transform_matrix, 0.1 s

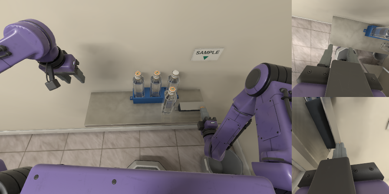R 441 -288 64, 98 -2 -22, 22 -1 98, 0. L 434 294 302, 21 2 -98, 9 -100 0, 44. Base. Head 3 59. Camera 119 3 705, 52 3 -85, 5 -100 0
right matrix: 0.023 0.219 0.975 0.441 1.000 -0.007 -0.022 -0.288 0.002 0.976 -0.219 0.064; gripper: 0.000
left matrix: 0.974 0.085 0.212 0.434 0.083 -0.996 0.017 0.294 0.213 0.001 -0.977 0.302; gripper: 0.044
base: 0.000 0.000 0.000
head: 0.051 1.021

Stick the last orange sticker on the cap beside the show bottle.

right matrix: 0.168 0.274 0.947 0.444 0.986 -0.052 -0.159 -0.285 0.006 0.960 -0.279 0.095; gripper: 0.003
left matrix: 0.973 0.085 0.213 0.433 0.083 -0.996 0.016 0.294 0.213 0.002 -0.977 0.302
head: 0.049 1.021
